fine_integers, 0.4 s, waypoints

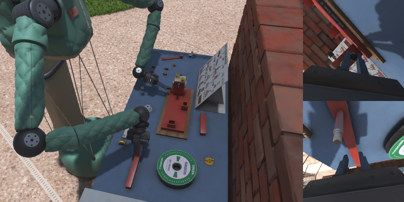R 573 -444 59, 0 -50 -87, 100 0 0, 31. L 631 88 64, 93 -21 -29, 1 82 -57, 18. Base. Camera 801 -1126 1131, -15 70 -70, 98 22 0
57258,-44411,5880,19332,19227,-5135,3141,63053,8757,6359,-3934,18702,-5896,1838,0,0,0

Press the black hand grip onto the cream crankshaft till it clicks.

57277,-44452,5851,19328,19224,-5142,3141,64955,8777,6483,-3987,18587,-5841,0,5,-6,-5
